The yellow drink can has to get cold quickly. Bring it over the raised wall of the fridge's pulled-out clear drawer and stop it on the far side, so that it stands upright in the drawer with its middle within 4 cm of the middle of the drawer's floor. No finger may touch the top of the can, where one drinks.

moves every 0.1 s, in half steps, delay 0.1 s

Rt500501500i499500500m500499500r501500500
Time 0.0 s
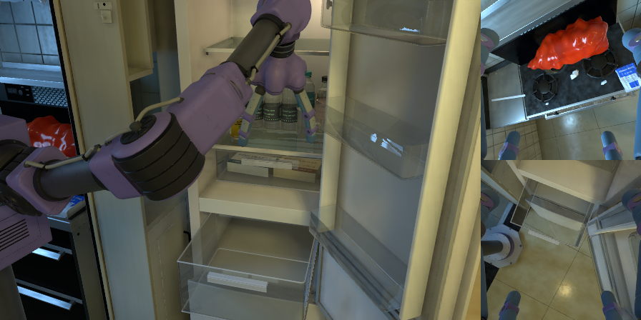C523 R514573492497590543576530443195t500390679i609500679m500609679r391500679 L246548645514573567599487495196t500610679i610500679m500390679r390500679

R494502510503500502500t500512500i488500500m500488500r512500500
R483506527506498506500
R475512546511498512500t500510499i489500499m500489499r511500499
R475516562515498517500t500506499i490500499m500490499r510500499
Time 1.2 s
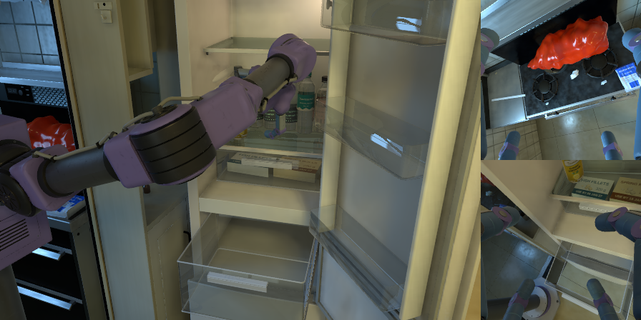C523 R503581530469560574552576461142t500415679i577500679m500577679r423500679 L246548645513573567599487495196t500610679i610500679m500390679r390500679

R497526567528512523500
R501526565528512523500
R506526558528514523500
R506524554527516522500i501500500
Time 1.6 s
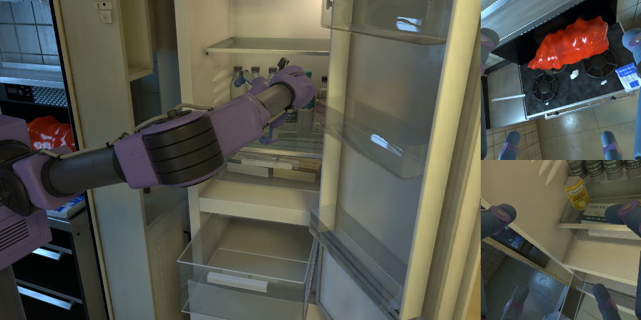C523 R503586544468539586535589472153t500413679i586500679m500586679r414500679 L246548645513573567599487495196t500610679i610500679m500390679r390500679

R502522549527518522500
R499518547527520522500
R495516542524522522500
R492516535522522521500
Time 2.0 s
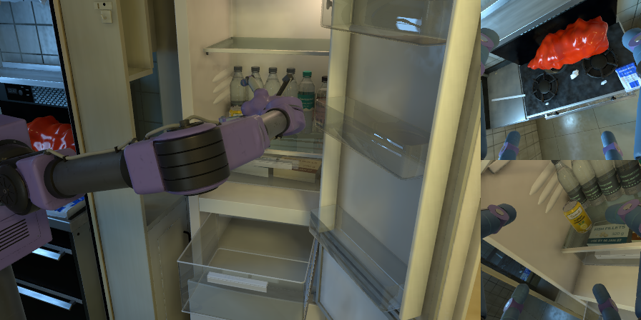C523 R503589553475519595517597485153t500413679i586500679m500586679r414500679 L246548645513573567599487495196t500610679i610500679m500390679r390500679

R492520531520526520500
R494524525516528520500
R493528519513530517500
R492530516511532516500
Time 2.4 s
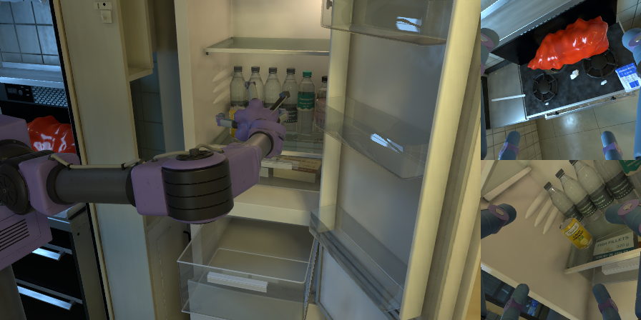C523 R502594559493505600502600495153t500413679i586500679m500586679r414500679 L246548645514573567599487495196t500610679i610500679m500390679r390500679

R490526515509532515500
R487520513508532514500
R487512513505532515500
R489508514500528514500
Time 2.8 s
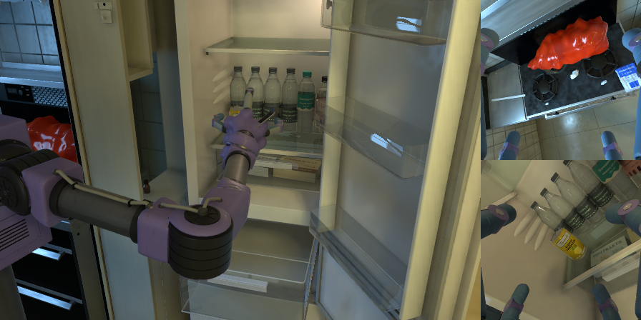C523 R501598561516500599490599502153t500413679i586500679m500586679r414500679 L246548645514573567599487495196t500610679i610500679m500390679r390500679

R490506515496524517500
R490508520493518519500
R493510522488516523500
R494512527483510527500
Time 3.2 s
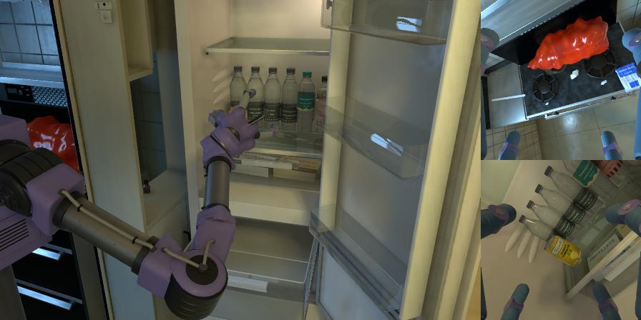C523 R500599565529508595477597499153t500413679i586500679m500586679r414500679 L246548645513573567599487495196t500610679i610500679m500390679r390500679

R495516535477504528500
R497516538476498527500
R499512542474494526500
R502508542471494524500
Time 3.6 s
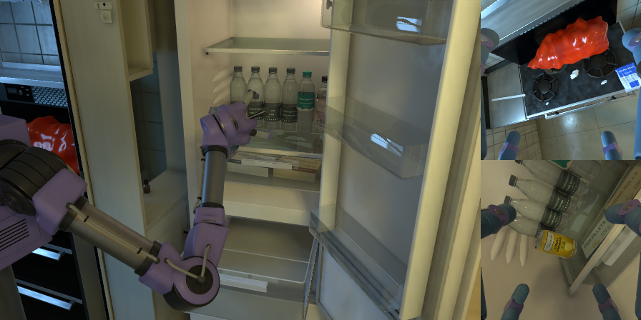C523 R499603573525529593458589483153t500413679i586500679m500586679r414500679 L246548645513573567599487495196t500610679i610500679m500390679r390500679

R502506542469494523500
R503504540469492523500
R502504537469492523500
R502506537468492520500
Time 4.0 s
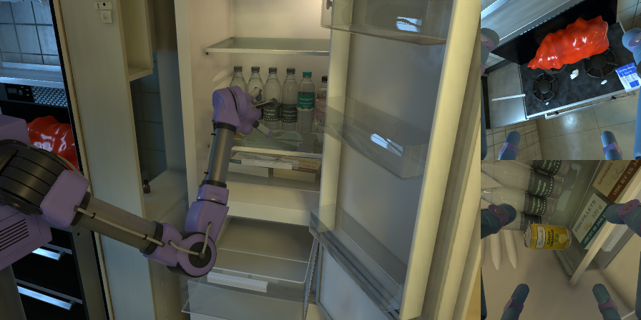C523 R499605581512551585445575463153t500413679i586500679m500586679r414500679 L246548645513573567599487495196t500610679i610500679m500390679r390500679

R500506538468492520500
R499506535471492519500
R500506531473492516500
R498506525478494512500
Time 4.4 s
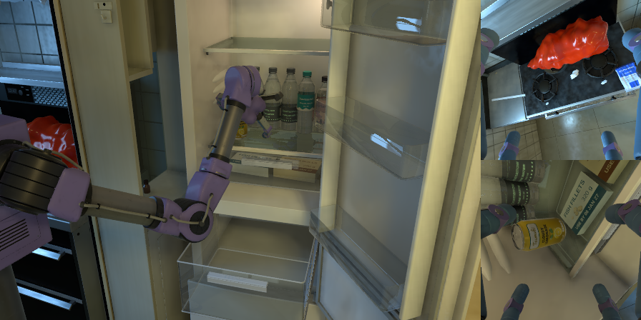C523 R498607588498568573439557445153t500413679i586500679m500586679r414500679 L246548645513573567599487495196t500610679i610500679m500390679r390500679

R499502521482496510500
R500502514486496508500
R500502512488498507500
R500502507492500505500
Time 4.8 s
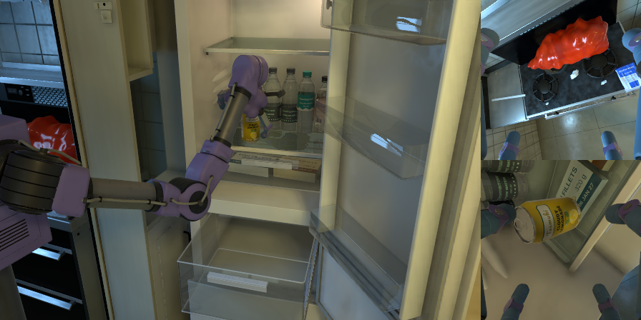C523 R497607591491576565438546437153t500413679i586500679m500586679r414500679 L246548645513573567599487495196t500610679i610500679m500390679r390500679

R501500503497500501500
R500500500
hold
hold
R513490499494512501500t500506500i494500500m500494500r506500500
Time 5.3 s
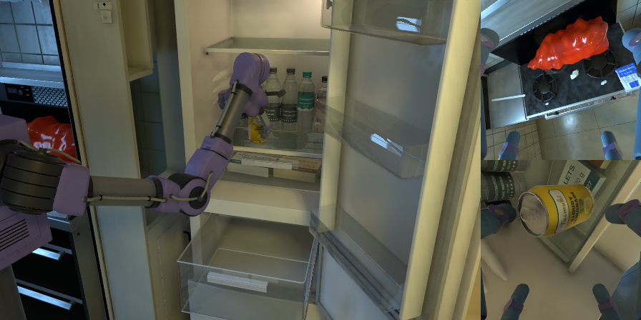C523 R497607592491577564438545436153t500413679i586500679m500586679r414500679 L246548645514573567599487495196t500610679i610500679m500390679r390500679

R527478498488524500500
R536474499484530499500i494500500m500494500r506500500
R539482501481534500500i494500500m500494500r506500500
R531504510484534499500t500501500i494500500m500494500r506500500
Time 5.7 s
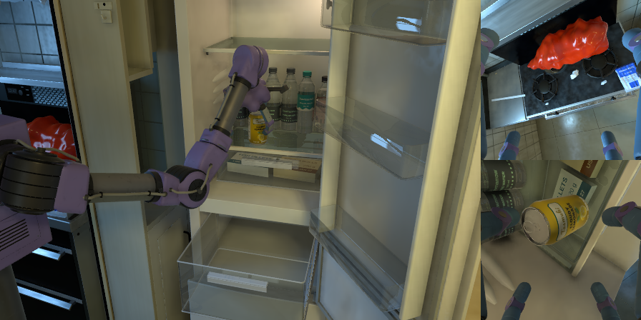C523 R503604591501582557427540444142t500419679i580500679m500580678r420500678 L246548645514573567599487495196t500610679i610500679m500390679r390500679

R519526519485530498500t500502500i494500500m500494500r506500500
R510544525489520498500t500504500i494500500m500494500r506500500
R509548527t500504500i495500500m500495500r505500500
R508546531500502500500t500504500i495500500m500495500r505500500
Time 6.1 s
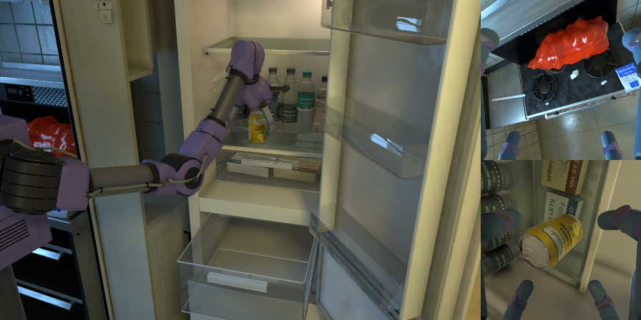C523 R508610595510587549418535454132t500422679i573500679m500573678r427500678 L246548645513573567599487495196t500610679i610500679m500390679r390500679

R507538533t500504500i495500500m500495500r505500500
R506528532t500505500i495500500m500495500r505500500
R504520524t500505500i495500500m500495500r505500500
R503510514t500505500i495500500m500495500r505500500
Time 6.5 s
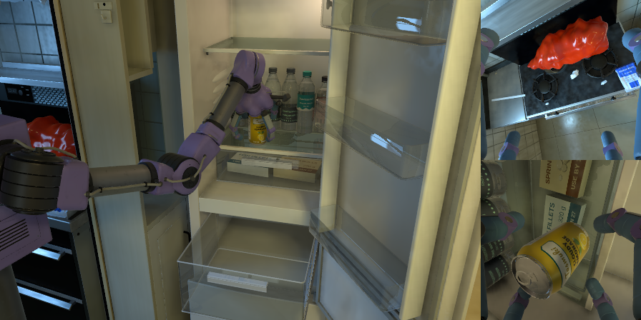C523 R509617602510587549418535454120t500427679i568500679m500567678r433500678 L246548645514573567599487495196t500610679i610500679m500390679r390500679

R501504506t500505500i495500500m500495500r505500500
Rt500505500i495500500m500495500r505500500
Rt500505500i495500500m500495500r505500500
Rt500505500i495500500m500495500r505500500
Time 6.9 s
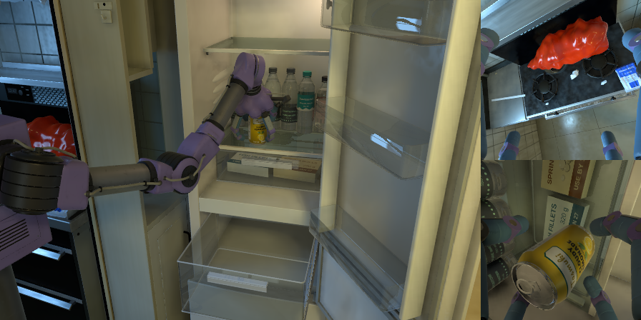C523 R509618603510587549418535455109t500433679i562500679m500562679r438500679 L246548645514573567599487495196t500610679i610500679m500390679r390500679

Rt500505500i495500500m500495500r505500500
Rt500505500i495500500m500495500r505500500
Rt500505500i495500500m500495500r505500500
Rt500505500i495500500m500496500r504500500
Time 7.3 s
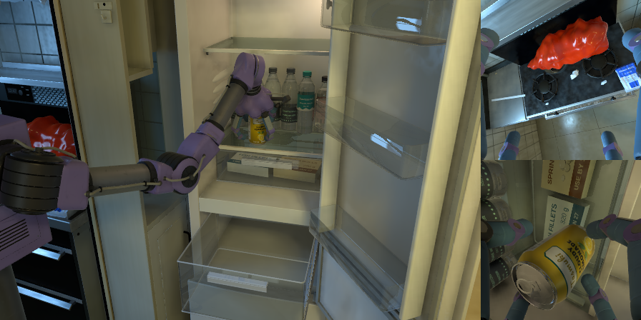C523 R509618603510587549418535455097t500440679i556500679m500556679r444500679 L246548645514573567599487495196t500610679i610500679m500390679r390500679

Rt500505500i495500500m500496500r504500500
Rt500505500i495500500m500496500r504500500
Rt500505500i496500500m500496500r504500500
Rt500505500i496500500m500496500r504500500
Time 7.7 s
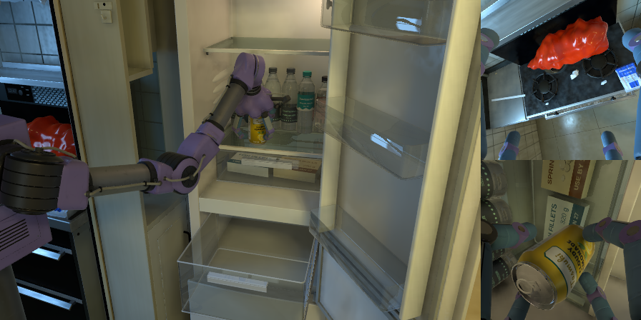C523 R509618603510587549418535455085t500446679i550500679m500551679r449500679 L246548645514573567599487495196t500610679i610500679m500390679r390500679

Rt500505500i495500500m500496500r504500500
Rt500505500i501500500m500496500r504500500
R500498500t500505500i501500500m500496500r504500500
Rt500505500i502500500m500496500r504500500
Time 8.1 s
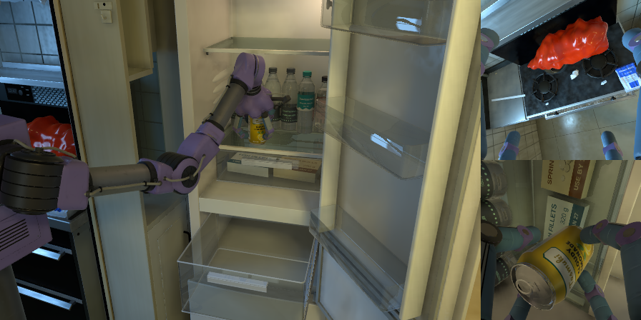C523 R509618603510587549418535455074t500452679i548500679m500546678r454500678 L246548645514573567599487495196t500610679i610500679m500390679r390500679

R502500501t500505500m500496500r504500500
Rt500500499m500496500r504500500
R500500500t500499500m500501500r504500500
Rt500501500m500501500r499500500
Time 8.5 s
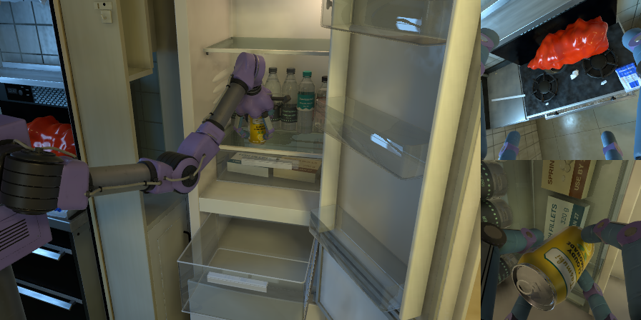C523 R510618603510587549418535455069t500455679i549500679m500543679r458500679 L246548645514573567599487495196t500610679i610500679m500390679r390500679

Rt500509498i490500497m500491497r508500497
Rt500516495i480500494m500480493r518500493
Rt500520492i474500490m500473489r526500489
Ri476500491
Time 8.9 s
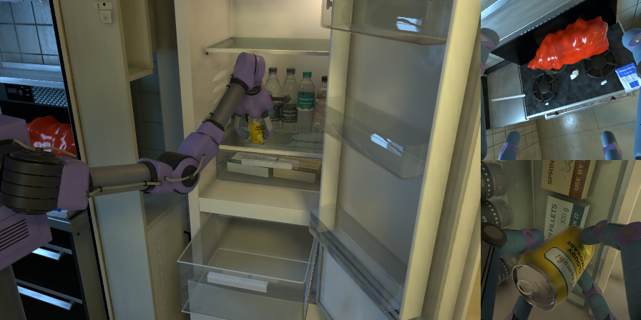C523 R510618603510587549418535455065t500457679i545500678m500542678r460500678 L246548645514573567599487495196t500610679i610500679m500390679r390500679

R499496497t500518493
R499490494r523499490
R499482487t500517493r523498490
R495472478
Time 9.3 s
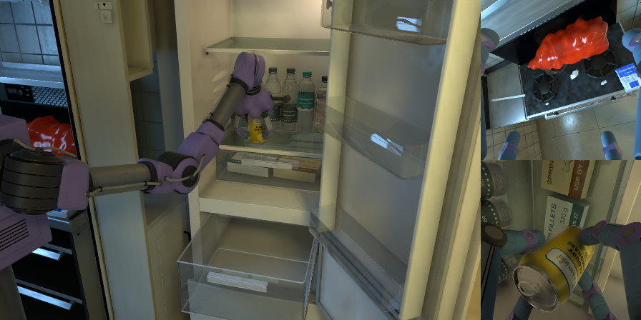C523 R509617602510587549418535455064t500458678i545500678m500542678r461501678 L246548645514573567599487495196t500610679i610500679m500390679r390500679

R493472470
R492476464
R492484464
R494488468
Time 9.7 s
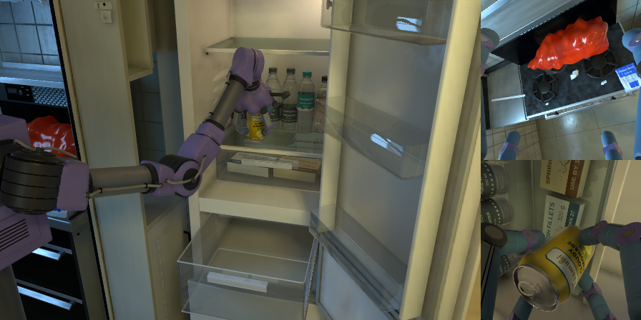C523 R508612596511586549418536455064t500458678i545500678m500542678r461501678 L246548645514573567599487495196t500610679i610500679m500390679r390500679

R496492476
Ri477501491
hold
hold
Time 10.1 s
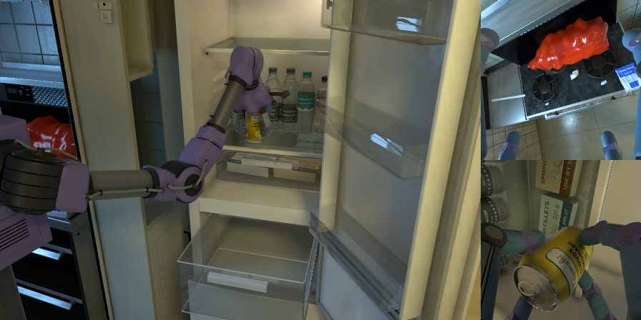C523 R507611592510586549418536455064t500458678i545500678m500542678r461501678 L246548645514573567599487495196t500610679i610500679m500390679r390500679

R499498476
R497502448
R496508421
R494520409
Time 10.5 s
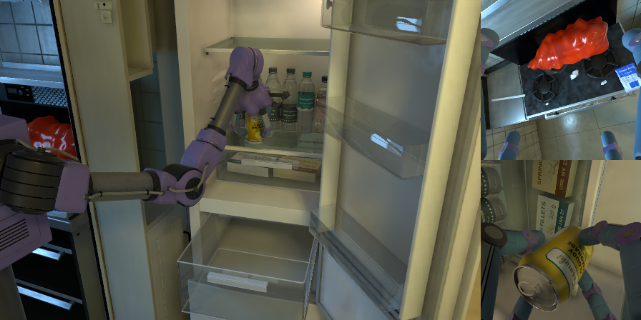C523 R507611585511586549418536455064t500458678i545500678m500542678r461501678 L246548645514573567599487494196t500610679i610500679m500390679r390500679

R492534400
R492550400
R491566406i477502491m499474488r523497490
R490578415
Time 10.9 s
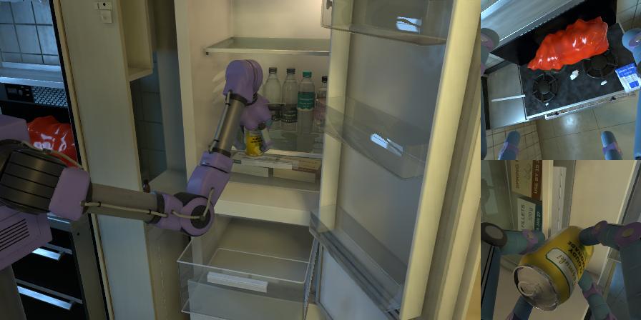C523 R505620565511586549418537455064t500458678i545500678m500542678r461501678 L246548645514573567599486494196t500610679i610500679m500390679r390500679

R490586423498498503500
R491590428
R491596435498498503500
R493602444498500503500
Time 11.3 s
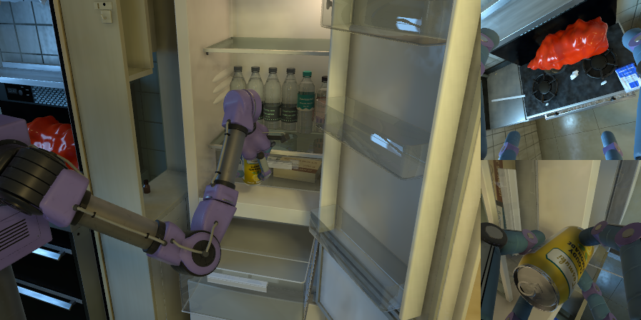C523 R503638550510587549418536455064t500458678i545501678m499542678r461501678 L246548645514573567599486494196t500610679i610500679m500390679r390500679

R494606454496500502500
R495608463
R496610476
R500610486499500502500
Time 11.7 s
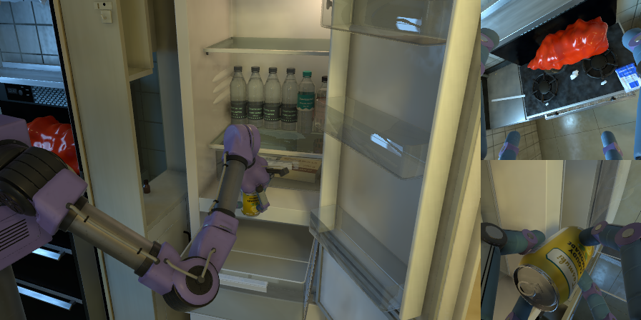C523 R502660541510588547418534454064t500458678i545501678m499542678r461501678 L246548645514573567599486494196t500610679i610500679m500390679r390500679

R500612496m501474488
R501614503499500502500
R500614507
R504612509497500501500
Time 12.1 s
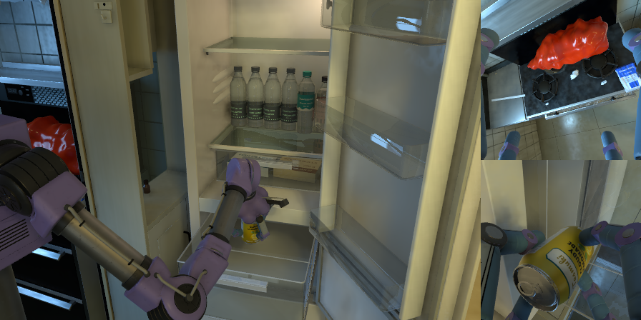C523 R502684540508588547418532453064t500458678i545501678m499542678r461501678 L246548645514573567599487495196t500610679i610500679m500390679r390500679

R503610514
R504606517
R504596517
R504584517
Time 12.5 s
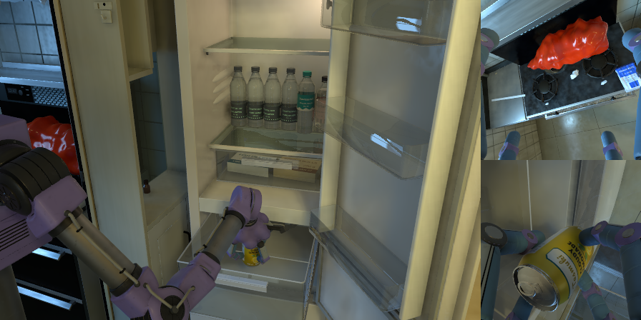C523 R503708543508589546418531453064t500458678i545501678m499542678r461501678 L246548645513573567599487495196t500610679i610500679m500390679r390500679

R501570513
R500558507
R501544503
R502532501
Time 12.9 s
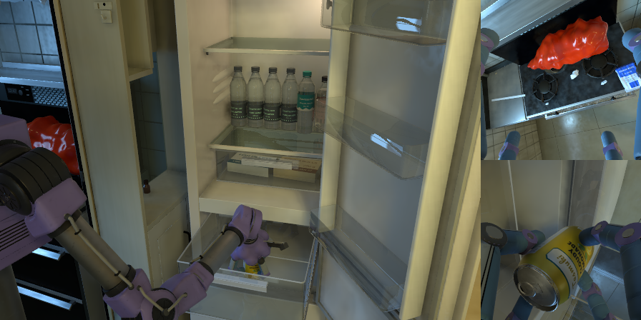C523 R504722545508589546418532453064t500458678i545501678m499542678r461501678 L246548645513573567599487495196t500610679i610500679m500390679r390500679

R500516500
hold
hold
hold
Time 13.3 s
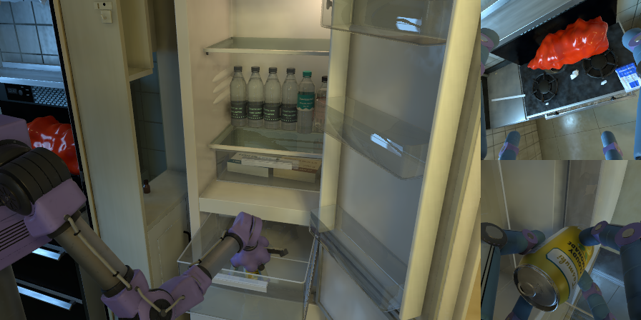C523 R504726545508589546418532453064t500458678i545501678m499542678r461501678 L246548645514573567599487495196t500610679i610500679m500390679r390500679

R500500500
R500506500
R500510500
R500510500
R500508500
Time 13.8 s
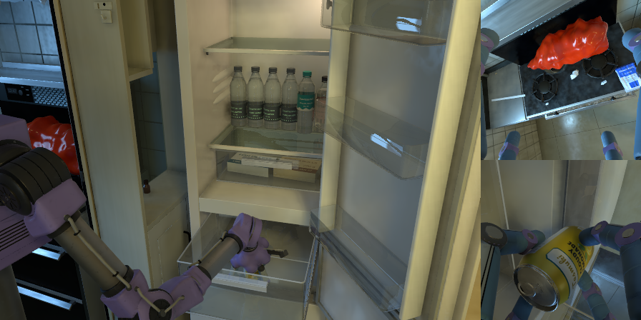C523 R504727545508589546418532453064t500458678i545501678m499542678r461501678 L246548645514573567599487495196t500610679i610500679m500390679r390500679

R500508500
R498510499
R500498500
R501496498
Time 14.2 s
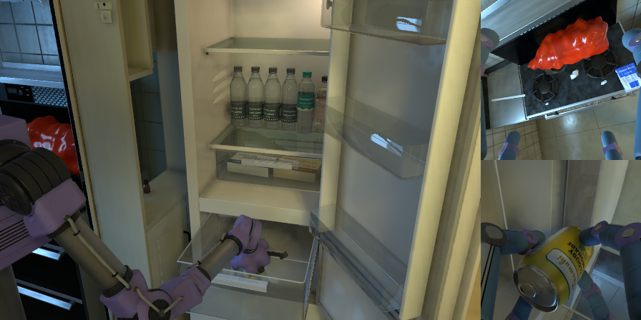C523 R504728546508588546418532453063t500458678i545500677m499541678r460501678 L246548645514573567599487495196t500610679i610500679m500390679r390500679

hold
hold
hold
Rm502473488
R500500500t500511496i485501495m501482493r515498494
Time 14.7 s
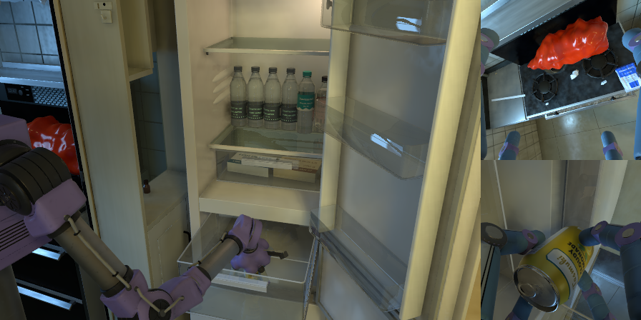C523 R504728546508589546418532453064t500458678i545500678m499542678r461501678 L246548645514573567599487495196t500610679i610500679m500390679r390500679

Rt500503499i496500499m500496499r504500499
Rt500498500i501500500m500501500r499500500
Rt500497500i503500500m500503500r497500500
Rt500493500i506500500m500507500r492500500
Rt500479500i521500500m501521500r477499500
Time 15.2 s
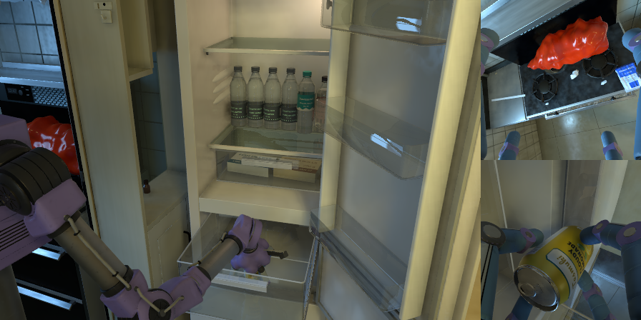C523 R504728546508589546418532453072t500454678i548500678m499545678r456501678 L246548645514573567599487495196t500610679i610500679m500390679r390500679

R498500499t500480500m501521500r477499500
Ri512500500m501515500r484499500
Rt500496500i503500501
hold
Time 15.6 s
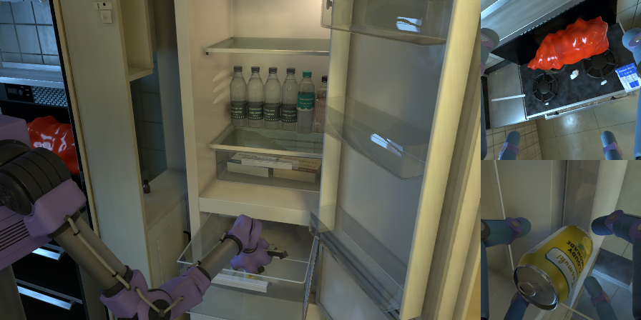C523 R504728546508589546418532453111t500434678i566500678m500565679r435500678 L246548645514573567599487495196t500610679i610500679m500390679r390500679

hold
hold
R500498500
R500494500
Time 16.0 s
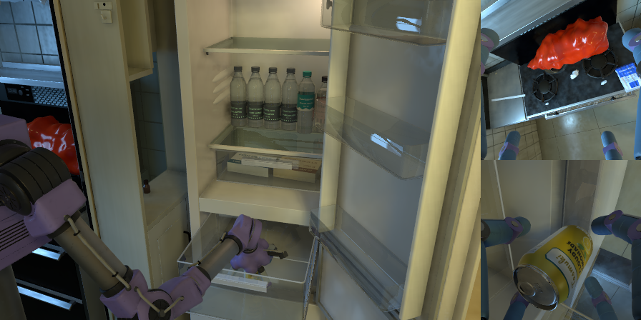C523 R504728546508589546418532453112t500434679i565500679m500566679r434500678 L246548645514573567599487495196t500610679i610500679m500390679r390500679

R500490500
R500478500
R500464500
R501444498
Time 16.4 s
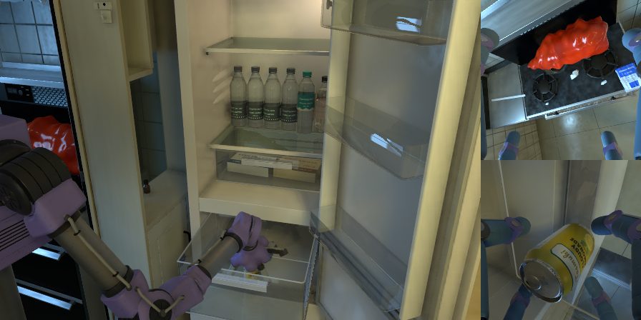C523 R504723546508589546418532453112t500434679i565500679m500566679r434500678 L246548645514573567599487495196t500610679i610500679m500390679r390500679

R498426496
R488410490
R479400482
R469398471
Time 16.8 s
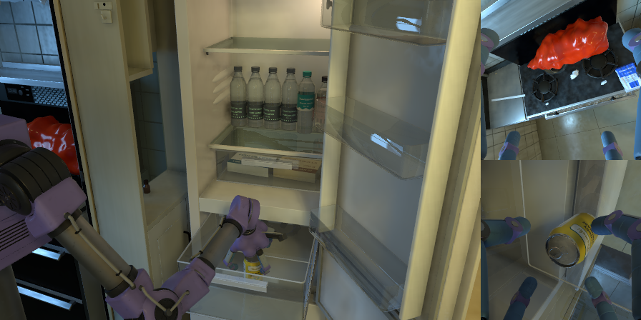C523 R501705543509588546418532454112t500434679i565500679m500566679r434500678 L246548645514573567599487495196t500610679i610500679m500390679r390500679

R462402464
R456408460
R458412461
R462422466
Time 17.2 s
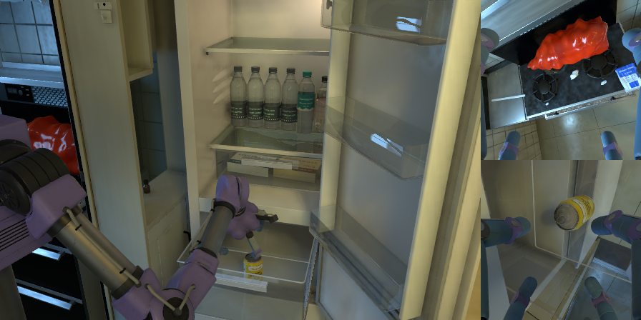C523 R493686536509588546418533454112t500434679i565500679m500566679r434500678 L246548645514573567599487494196t500610679i610500679m500390679r390500679

R467434470
R473446476
R480458483
R489478491
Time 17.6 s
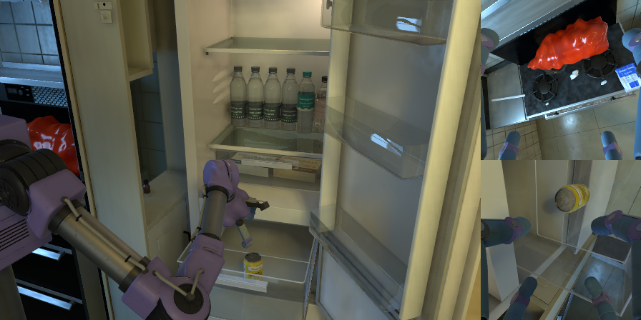C523 R487674530509588546418532453112t500434679i565500679m500566679r434500678 L246548645514573567599487495196t500610679i610500679m500390679r390500679

hold
hold
hold
hold
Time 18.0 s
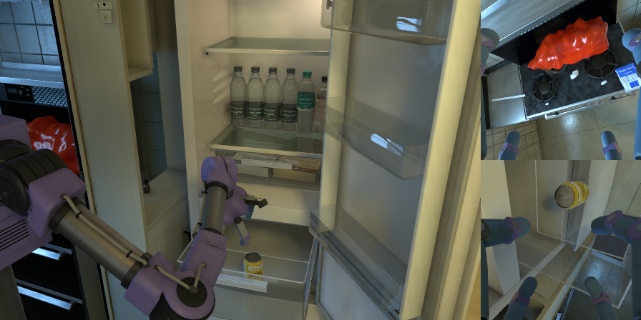C523 R486673530508589546418532453112t500434679i565500679m500566679r434500678 L246548645514573567599487495196t500610679i610500679m500390679r390500679

hold
hold
hold
hold
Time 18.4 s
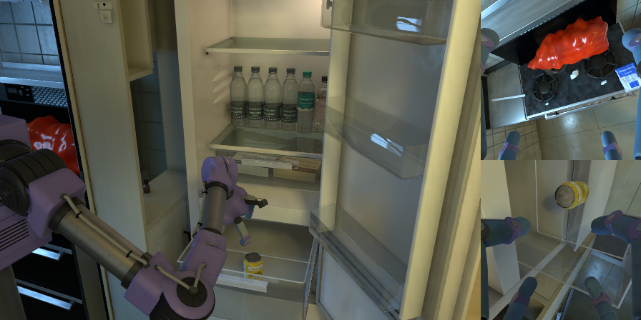C523 R486673530508589546418532453112t500434679i565500679m500566679r434500678 L246548645514573567599487495196t500610679i610500679m500390679r390500679

hold
hold
hold
hold
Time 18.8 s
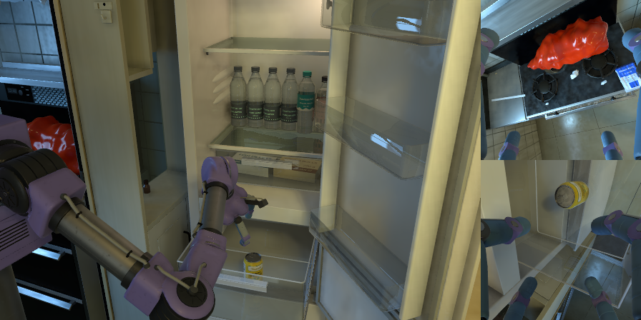C523 R486673530508589546418532453112t500434679i565500679m500566679r434500678 L246548645514573567599487495196t500610679i610500679m500390679r390500679

done
